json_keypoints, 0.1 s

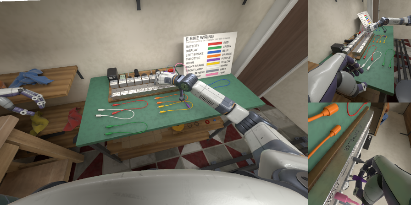R 678 -86 92, 90 3 -44, -4 100 0, 1, tips 18 35 106, 19 56 108, 6 46 62, -11 43 55, -22 42 50. L 390 479 183, -25 -49 -84, -75 64 -15, 24, tips 15 -28 124, 21 -66 125, 4 -66 125, -12 -67 122, -27 -69 109. Base. Camera 125 -4 538, 61 -3 -79, -5 -100 0
{"right": {"points": [570.4, -90.1, 144.3, 678.6, -96.9, 91.9, 677.8, -75.5, 91.9], "thumb": [18.3, 34.5, 105.9], "index": [19.4, 56.2, 107.7], "middle": [6.4, 45.7, 61.8], "ring": [-10.6, 43.4, 55.0], "little": [-22.3, 42.5, 49.8]}, "left": {"points": [420.3, 537.2, 283.3, 374.0, 492.7, 179.6, 406.9, 464.5, 186.3], "thumb": [15.1, -27.5, 124.4], "index": [21.0, -66.2, 125.4], "middle": [4.1, -66.5, 125.0], "ring": [-12.4, -67.2, 121.7], "little": [-27.4, -68.8, 109.3]}, "base": [0.0, 0.0, 0.000]}

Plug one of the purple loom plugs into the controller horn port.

{"right": {"points": [570.4, -90.2, 144.6, 678.6, -96.5, 92.1, 677.9, -76.1, 92.1], "thumb": [18.6, 43.0, 101.7], "index": [20.6, 47.1, 102.5], "middle": [6.4, 45.7, 61.7], "ring": [-10.8, 43.7, 54.8], "little": [-21.6, 42.0, 50.1]}, "left": {"points": [420.2, 537.3, 283.3, 374.1, 492.6, 179.6, 406.7, 464.7, 186.2], "thumb": [15.2, -27.5, 124.4], "index": [21.0, -66.4, 124.7], "middle": [4.1, -65.8, 125.5], "ring": [-12.4, -67.1, 121.7], "little": [-27.3, -68.6, 109.3]}, "base": [0.0, -0.1, 0.000]}
